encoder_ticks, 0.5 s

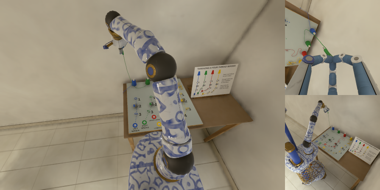R joints -10 36 25 54 -34 60 34, 715 209 1246, 61 1 -79, 79 0 61, 0, tips 0 -6 135, 7 4 135, -6 4 136. Torso joints 578. Base. Head -6 51. Camera 15 143 1596, 62 -7 -78, -11 -99 0
1936,2454,2334,2660,1657,2735,2439,0,0,-6,135,7,4,135,-6,4,136,578,0,0,2048,1974,2633

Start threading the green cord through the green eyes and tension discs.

1908,2424,2313,2780,1634,2663,2522,1,0,1,130,-2,-1,129,4,-3,128,578,0,0,2048,1975,2633
